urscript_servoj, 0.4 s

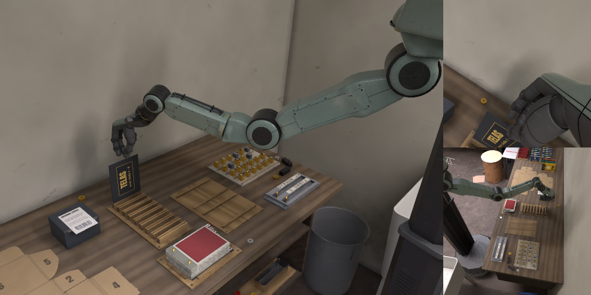R joints -38 51 52 -11 -65 28, 732 502 216, 1 14 -99, 97 24 4, 7, tips 19 43 148, 31 69 150, 8 69 150, -13 48 80. Torso joints 756. Base. Camera -426 928 899, 71 -51 -48, -57 -82 3
servoj([-0.6676, 0.8965, 0.9154, -0.1851, -1.1363, 0.4900])
rq_move(239)
set_thumb([0.019, 0.043, 0.148])
set_index([0.031, 0.069, 0.150])
set_middle([0.008, 0.069, 0.150])
set_ring([-0.013, 0.048, 0.080])
set_torso([0.756])
set_base([0.000, 0.000, 0.0000])

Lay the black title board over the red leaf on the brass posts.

servoj([-0.6656, 0.9104, 0.8596, -0.2098, -1.0869, 0.5316])
set_thumb([0.020, 0.043, 0.148])
set_middle([0.008, 0.070, 0.150])
set_ring([-0.014, 0.048, 0.080])
set_base([0.000, 0.000, 0.0001])
